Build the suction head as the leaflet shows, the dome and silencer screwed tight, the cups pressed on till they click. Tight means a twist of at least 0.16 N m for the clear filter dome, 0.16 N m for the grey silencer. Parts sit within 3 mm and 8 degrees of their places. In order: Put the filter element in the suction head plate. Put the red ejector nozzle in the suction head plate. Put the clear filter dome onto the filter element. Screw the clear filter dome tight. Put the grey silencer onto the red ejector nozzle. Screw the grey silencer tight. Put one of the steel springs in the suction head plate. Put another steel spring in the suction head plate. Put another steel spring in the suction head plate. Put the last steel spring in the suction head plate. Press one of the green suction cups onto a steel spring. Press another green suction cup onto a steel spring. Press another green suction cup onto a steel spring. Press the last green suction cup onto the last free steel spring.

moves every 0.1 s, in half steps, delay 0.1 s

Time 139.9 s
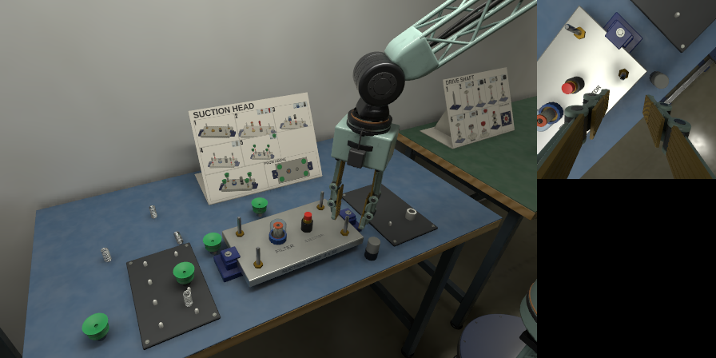C536 R552640412499600500590501456058e650489406

R550512495502438498500
R550518495500438498500
R550528497500442498500
R552546496500448498500
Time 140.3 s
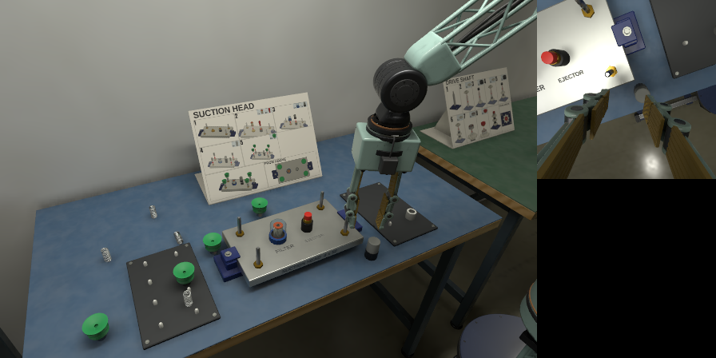C536 R564644411499600500600501506058e657484405

R540552497500462498500
R522546498500482498500
R506528499
R500512500500500498500
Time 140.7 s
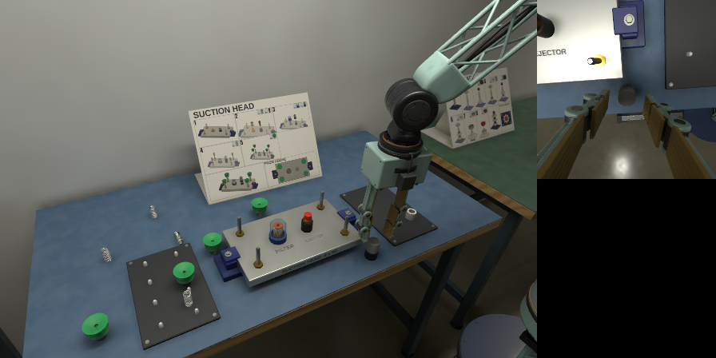C536 R570653410499600500597501523058e654486405

hold
hold
R500512500
R500526502
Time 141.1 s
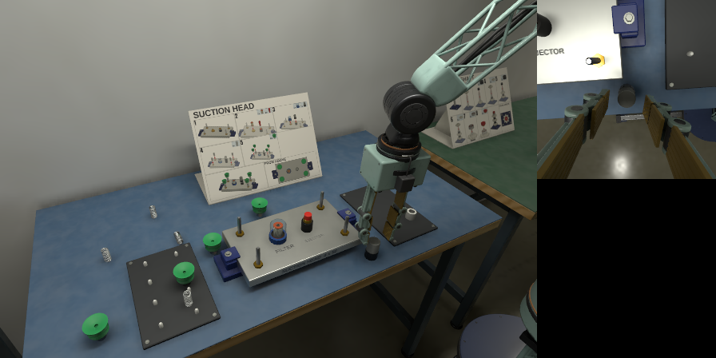C536 R570654410500600499597500523058e653486406

R500536502502500500500
R502536500
R500532498
R500524500
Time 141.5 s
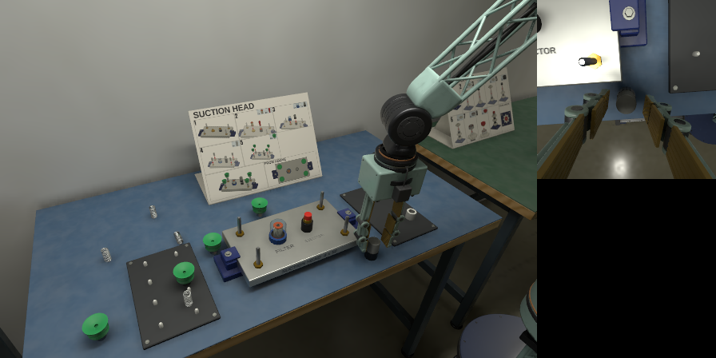C536 R570661410500600500597499523058e650489406

R500510500
hold
hold
R500500500500500500463
hold
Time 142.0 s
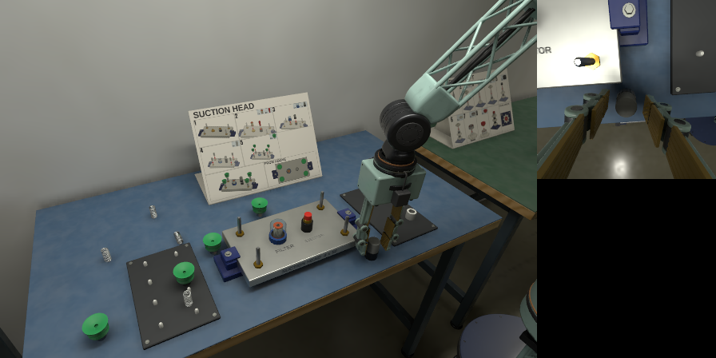C536 R570663410500600500597500523058e648490406

hold
hold
hold
hold
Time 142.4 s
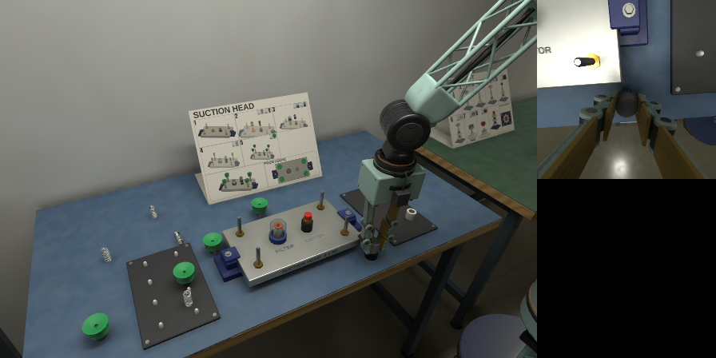C536 R570663410500600500597500523030e648490406

hold
hold
R500480500
R498456500500498500500
R494428501500492500500
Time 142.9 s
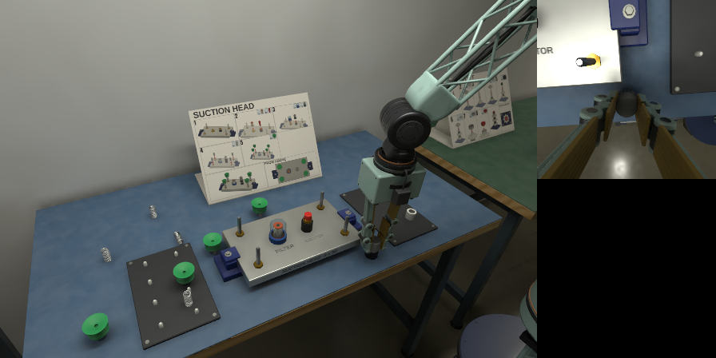C536 R570660410500600500597500523030e649489406

R487416505500482500500
R472410511500470498500
R454412517500462498500
R437424522500458498500
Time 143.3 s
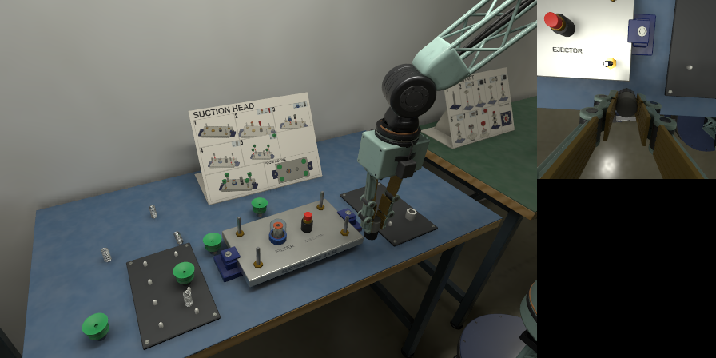C536 R564640412500600500591500542030e658484406

R424436526500456500500
R412452531500454500500
R407466534500456500500
R401478535500456502500
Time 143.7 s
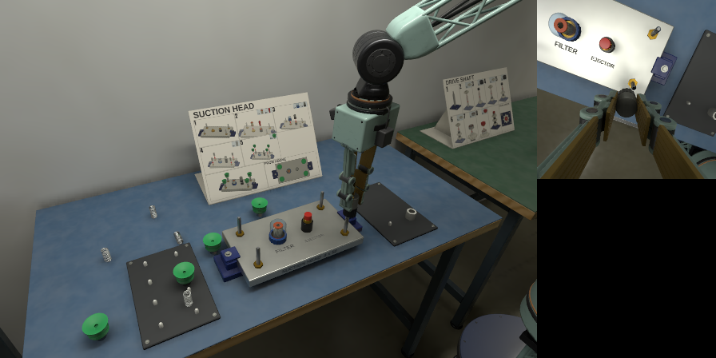C536 R549629418501600500575500566030e653487408

R403490534501458504500
R412514531501466504500
R429536525501476504500
R456548516
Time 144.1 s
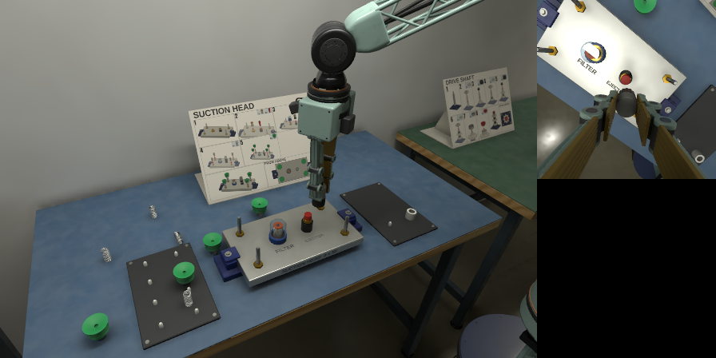C536 R529630425502600499553500585030e636499413

R483542507
R498524500503498506500
R502508500
hold
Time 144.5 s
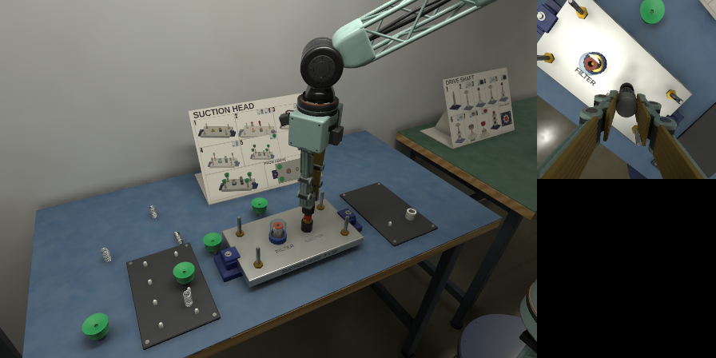C536 R527636426500600500551500586030e633501413

R500502500
hold
hold
R500504500498500498500
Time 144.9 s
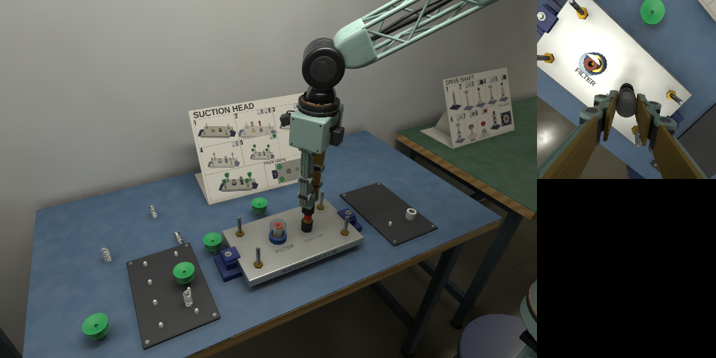C536 R527636426500600500551500586030e633501413

R500508500
R500510500
R502510500
R500516500
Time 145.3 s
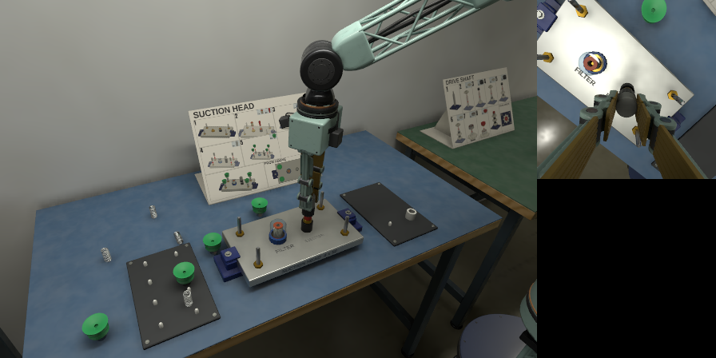C536 R527637425500600499551500586030e632502413

R500524500
R500522500
R500514500
R500508500
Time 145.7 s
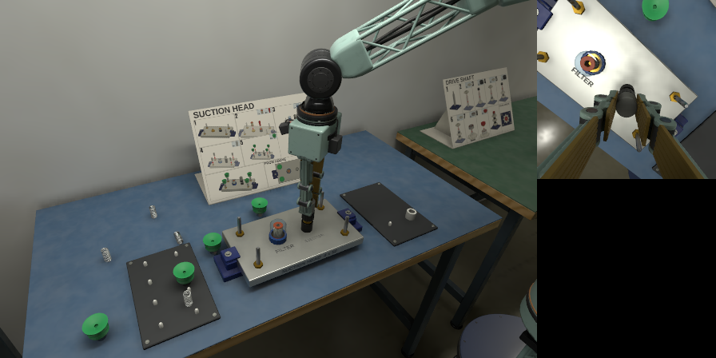C536 R527642425501600499551500586030e631503413

R500510500
R500512500
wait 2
R500510500
R500508502
R498506502
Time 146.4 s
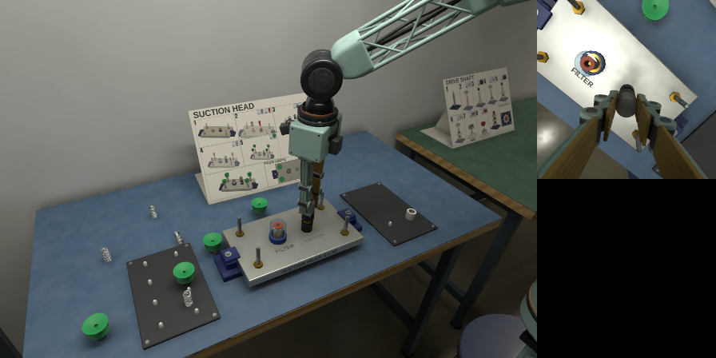C536 R527642425500600500551500586030e631503413

hold
hold
hold
hold
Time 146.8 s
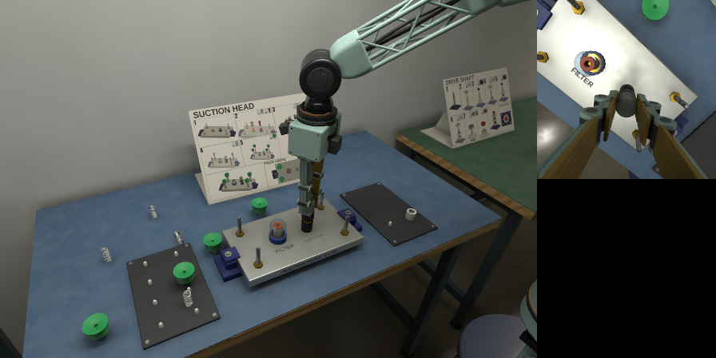C536 R527642426500600499551500586030e631503413

R500504502
hold
hold
R500506500
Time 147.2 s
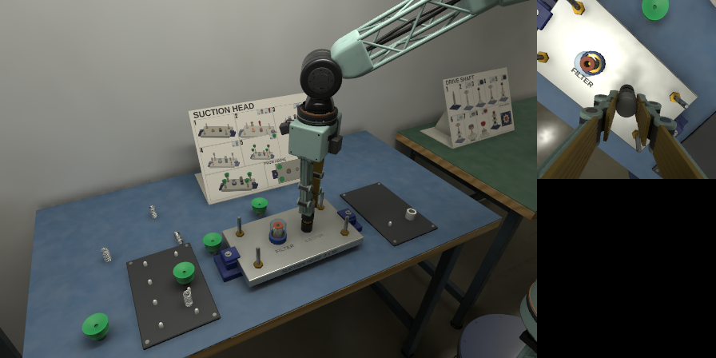C536 R527642426500600499551501586030e631503413

hold
hold
R498504502
hold
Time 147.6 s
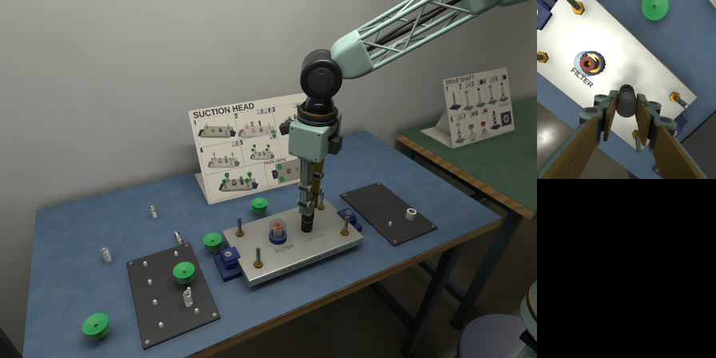C536 R527642426500600500551500586030e631503413

R498500500
R498502500
R498504498
R498504498
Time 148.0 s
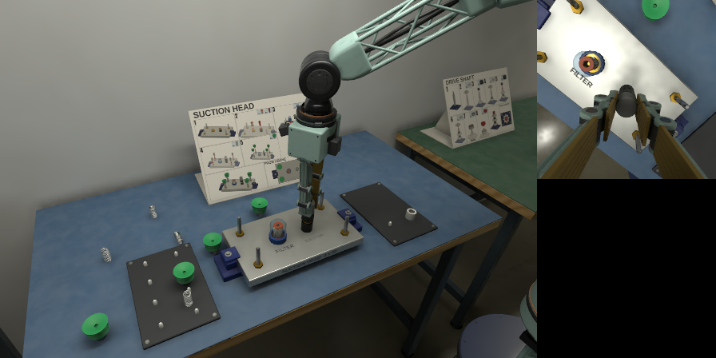C536 R527643426501600500551500586030e630504413

hold
R500504498
hold
R502504500
hold
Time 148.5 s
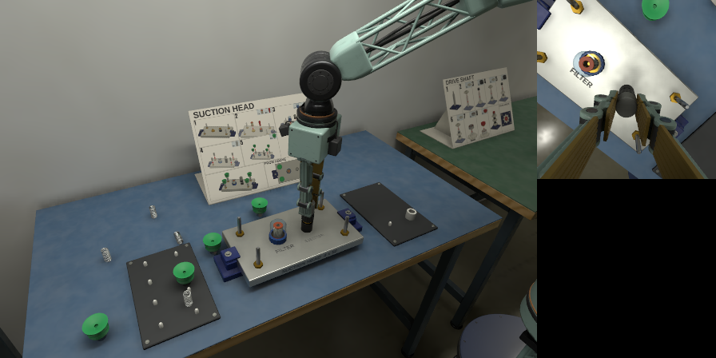C536 R527643426500600500551500586030e631503413

R502504502
R500504502
hold
R498506502
hold
R498504500
hold
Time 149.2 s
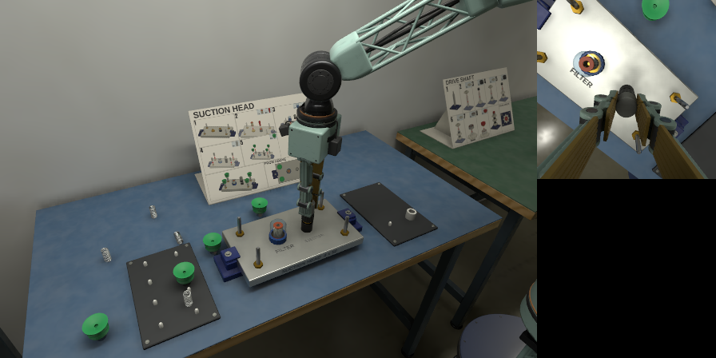C536 R527643426500600499551500586030e631503413

hold
R500504500
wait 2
R500504500500534500500
R500504500500568500500
R500504500500584500500
R500504500500584500500
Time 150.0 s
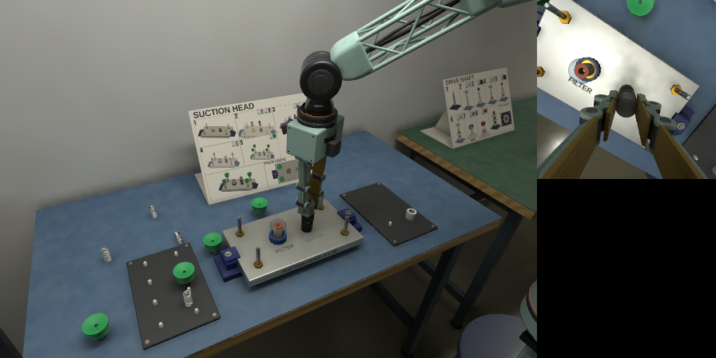C536 R527643426500600499570500571030e631503413

R500504500500584500500
R498504500500584498500
R498504500500584498500
R500504500502584500500
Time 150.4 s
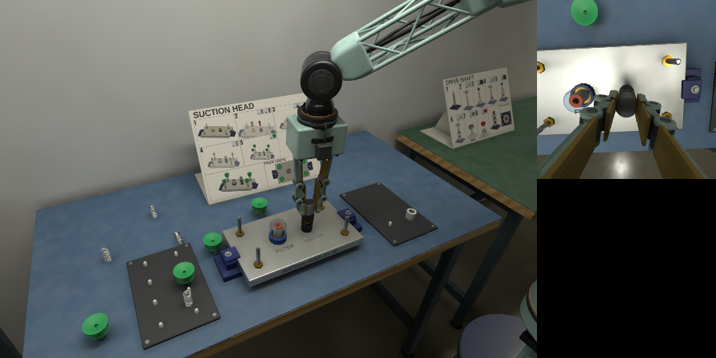C536 R527643426500600499598500518030e631503413

R500504500502584500500
R500504500500586498500
R498504500500586498500
R500504500500584498500
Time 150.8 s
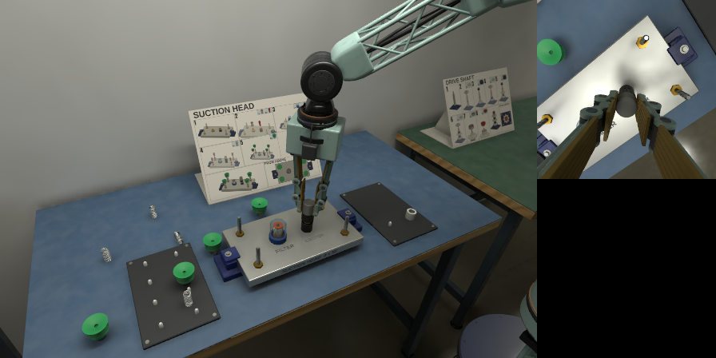C536 R527643426500600500587500450030e631503413

R500504500500584498500
R500504500500584500500
R500504500500584498500
R500504500500584498500
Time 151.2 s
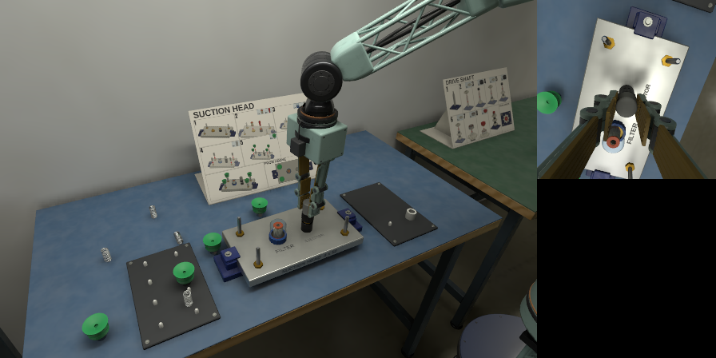C536 R527643426500600500549500413030e631503413

R500504500500584500500
R500504500500584500500
R500504500500584500500
R500504500500584500500
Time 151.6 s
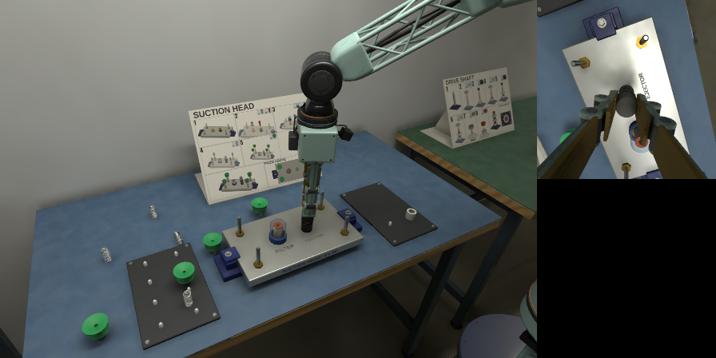C536 R527643426500600500482500402030e631503413

R500504500500584500500
R498504500500584498500
R500504500500584500500
R500504500500584500500
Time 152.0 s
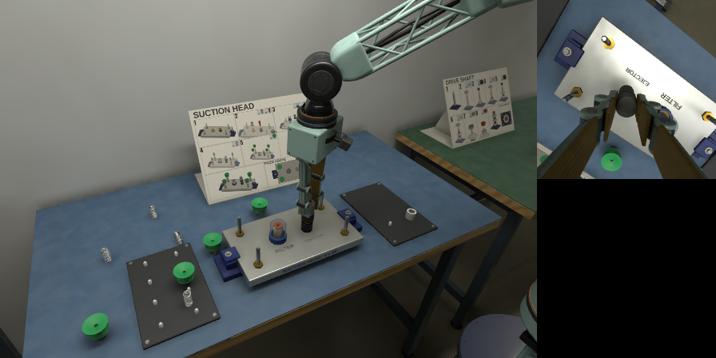C536 R527643426501600500429500430030e631503413

R500504500500584500500
R500504500500584500500
R500504500500584500500
R498504500500584498500
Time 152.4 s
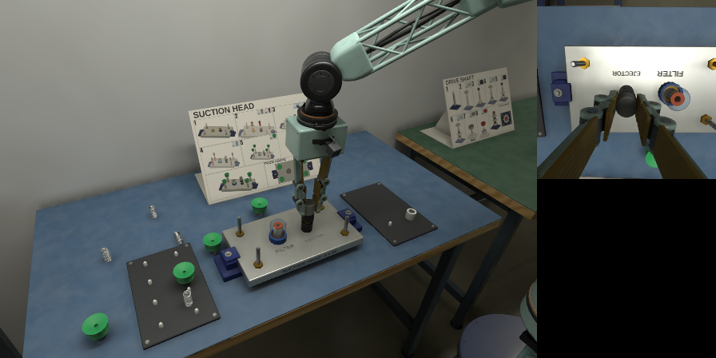C536 R527643426500600500401500484030e631503413

R500504500500584498500
R500504500500584500500
R500504500500584500500
R498504500500584498500
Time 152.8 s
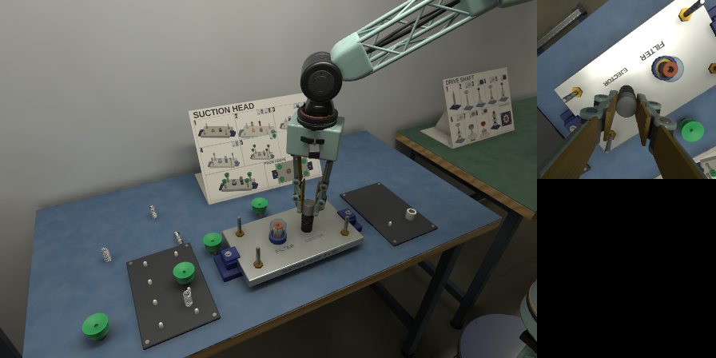C536 R527643426500600500410500544030e631503413

R498504500500584498500
R500504500500584498500
R500504500500582500500
R500504500500582498512
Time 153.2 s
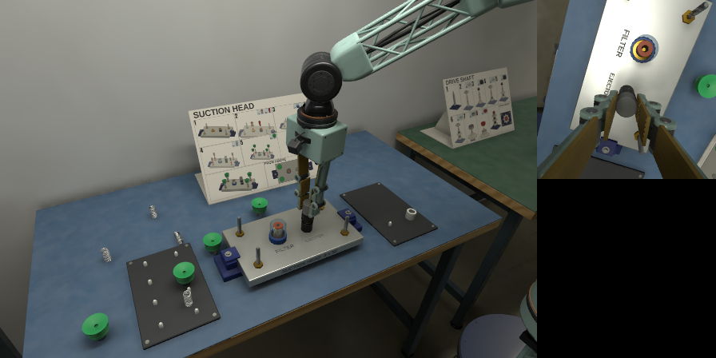C536 R527643426500600500446500584030e631503413

R498504500500564498500
R500504500500532500500
R500504500
R500500500500500500500
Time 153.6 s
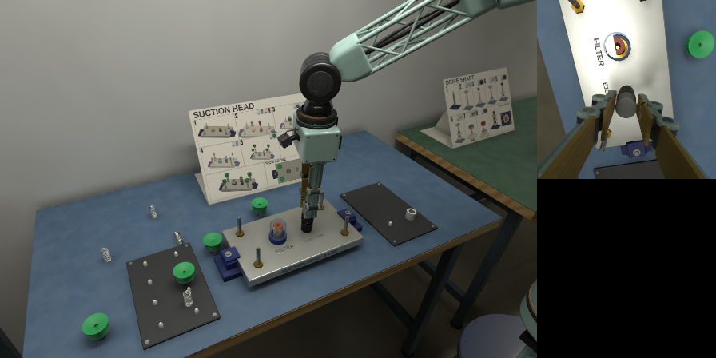C536 R527644426500600500487500599042e630504413

hold
hold
hold
hold
R500500500500466500500
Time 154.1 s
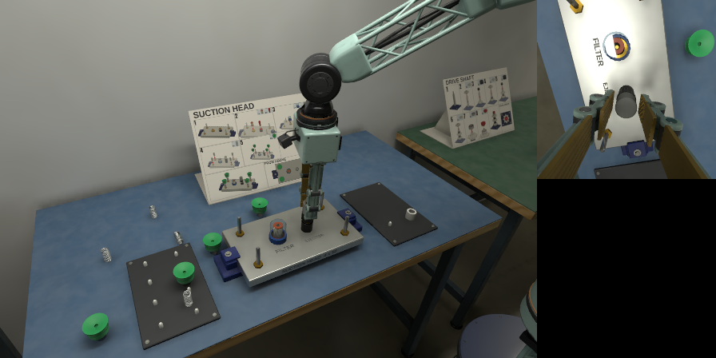C536 R527644426500600500487500599042e630504413

R500500500500432500500
R500500500498418500500
R500500500498418500500
R500500500500418500500
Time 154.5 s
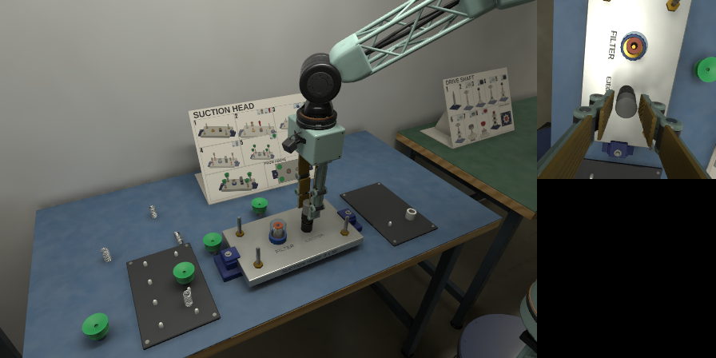C536 R527644426500600500450501587042e630504413

R500500500500418500500
R500500500500418500500
R500500500500418500500
R500500500500418500500
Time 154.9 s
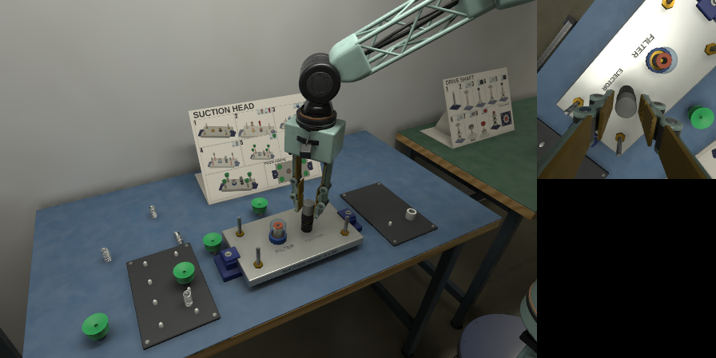C536 R527644426501600500409501542042e630504413

R500500500500418500500
R500500500498418500500
R500500500498418500500
R500500502500418500500
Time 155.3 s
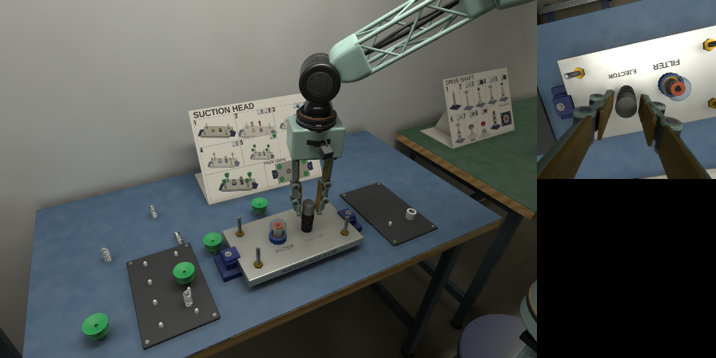C536 R527644426501600500402501483042e630504413

R500500500500418500500
R500500500500418500500
R500500500500418500500
R500500498498418502500
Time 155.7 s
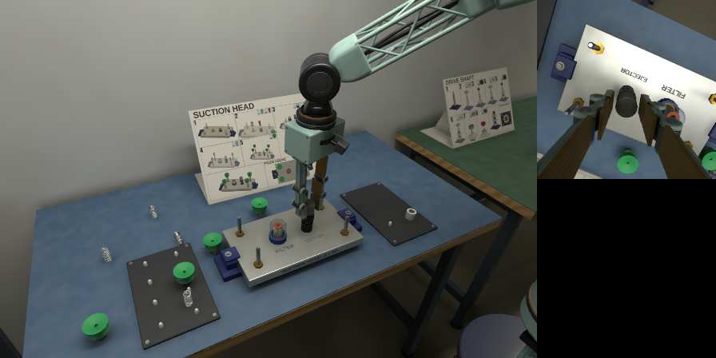C536 R527644426501600500429500429042e630504413

R500500500498418500500
R500500502500418500500
R500500500500418500500
R500500500500418500500
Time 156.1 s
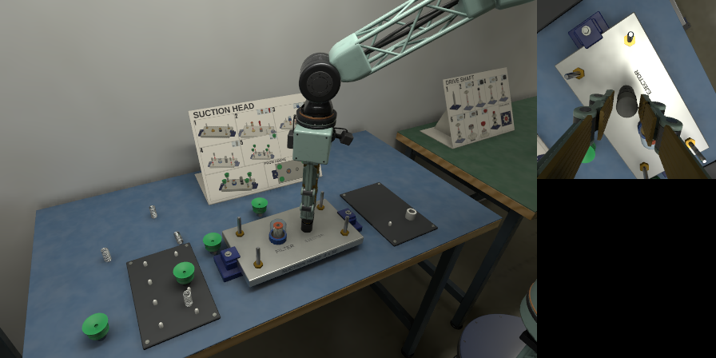C536 R527644426501600500490500400042e630504413

R500500500500418502500
R500502500500418500500
R500498500500418500500
R498500500500418500500
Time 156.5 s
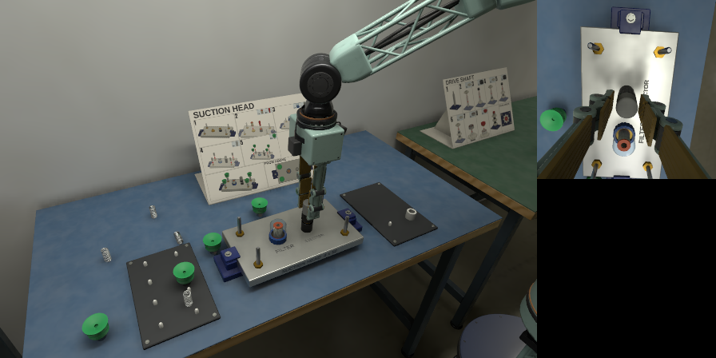C536 R527644426500600500542500409042e630504413

R502500500498418500500
R500500500498418500500
R500500500500418500500
R500500500500418502500
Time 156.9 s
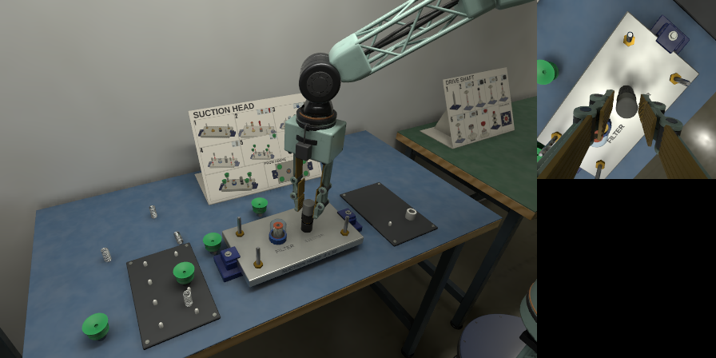C536 R527644426501600499587499450042e630504414

R500500500500418502500
R500500500500420500500
R500500498500418500500
R500500500500418500500
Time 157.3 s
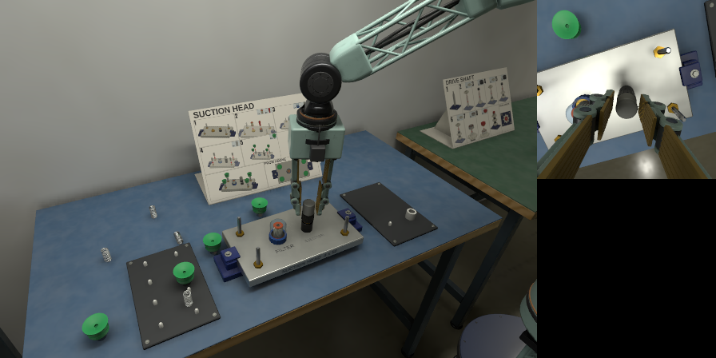C536 R527644426501600500599499516042e630504413

R500500500498418500500
R500500500498418500500
R500500500500418500500
R500500500500418500500
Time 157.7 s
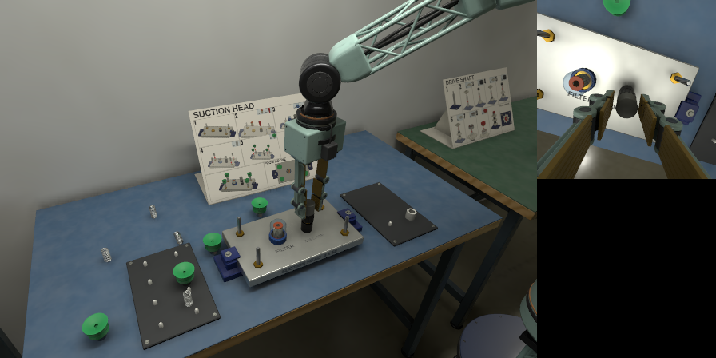C536 R527644426501600499577500564042e630504414

R500500500500428500478
R500500502500456500500
hold
R500500500
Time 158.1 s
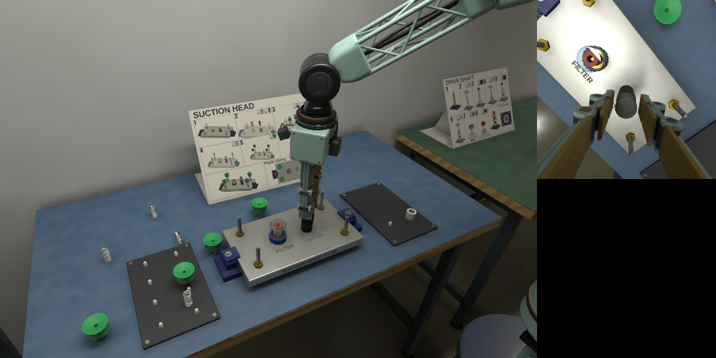C536 R527644426501600500536500593036e630504413

hold
R500500500500500500500
hold
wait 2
R500500500500534500500
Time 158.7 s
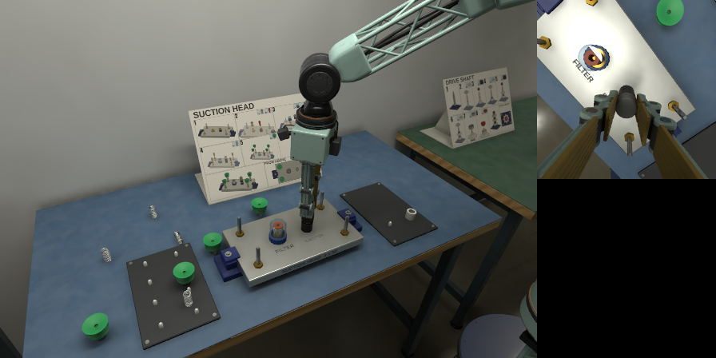C536 R527644426501600500536500593030e630504413

R500500500500568500500
R500500500500582500500
R500500500500582500500
R500500500500582500500
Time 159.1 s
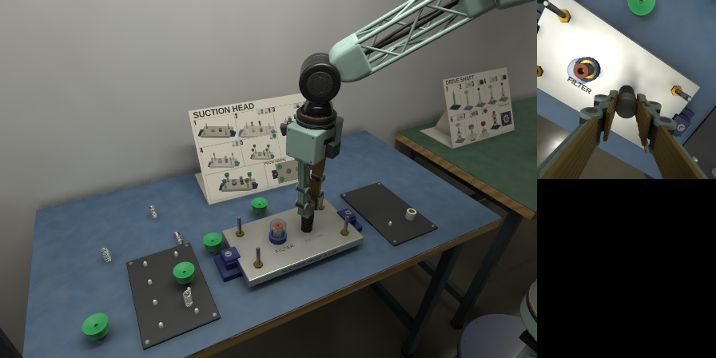C536 R527644426501600500574500567030e630504413

R500500500500582500500
R500500500500582500500
R500500500500582500500
R500500500500582500500
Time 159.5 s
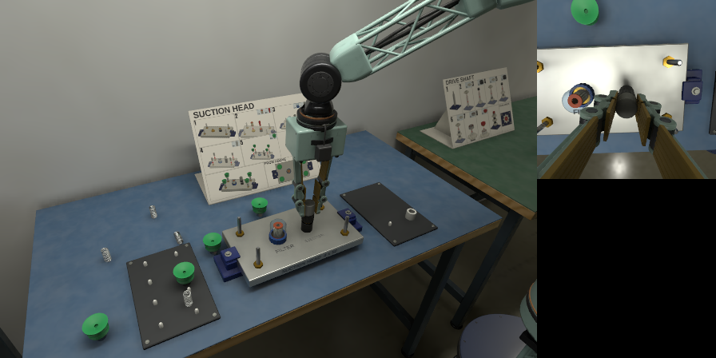C536 R527644426500600499598500519030e630504414

R500500500500582498500
R500500500500582498500
R500500500502582498500
R498500500502582498500
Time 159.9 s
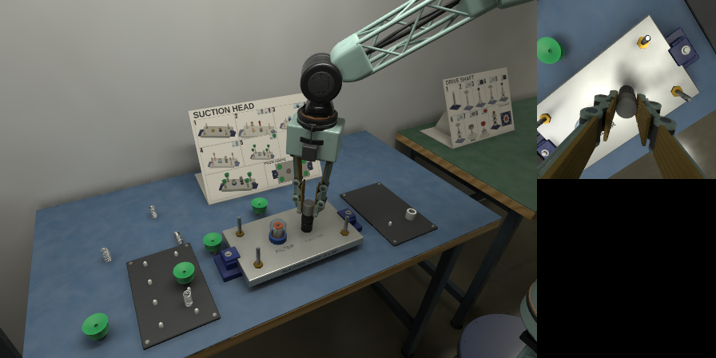C536 R527644426500600500588500453030e631503413

R498500500500582498500
R498500500498582500500
R498500500500582500500
R498500500500584500500
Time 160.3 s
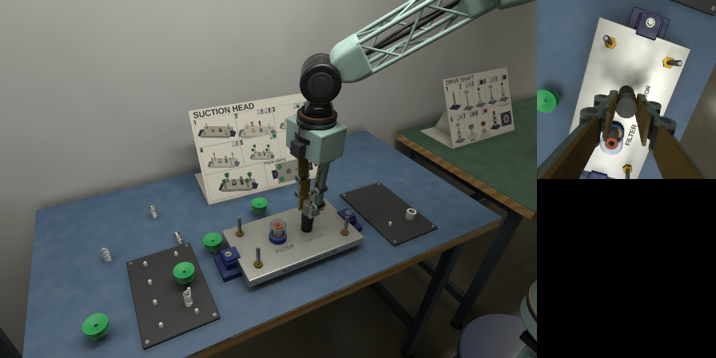C536 R527644426500600500552500415030e630504413

R498500500500584500500
R498500500500582500500
R498500500500582500500
R498500500500582500500
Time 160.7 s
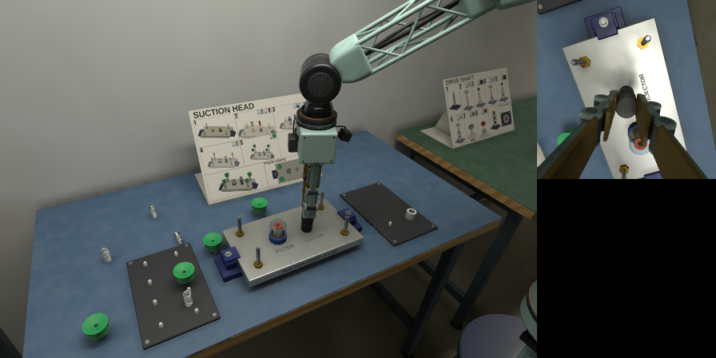C536 R527644426501600500493500400030e630504413

R498500500500582500500
R498500500500582500500
R498500500500582500500
R498500500500582500500
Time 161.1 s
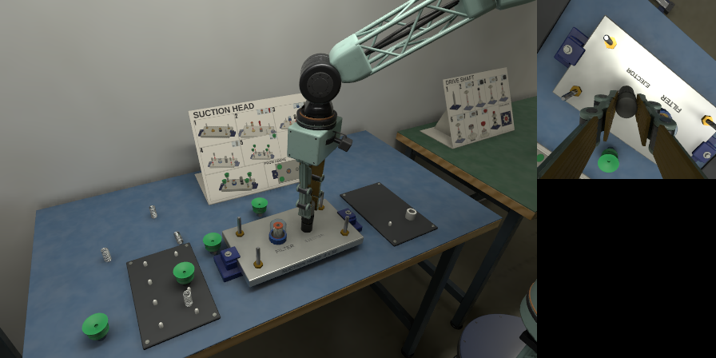C536 R527644426501600500432500427030e630504413

R498500500500582500500
R498500500500582500500
R498500502500582500500
R498500502500582500500
